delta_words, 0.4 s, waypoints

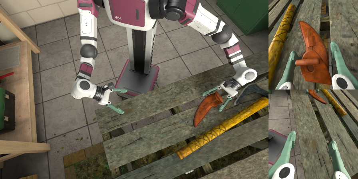R -84 666 229, 77 63 -8, -11 0 -99, 100. L 410 751 249, -64 60 -48, -59 1 80, 100. Camera 768, -3 91 40, 100 4 0

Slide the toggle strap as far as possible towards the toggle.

R right 0 L right 2 up 33 away 2
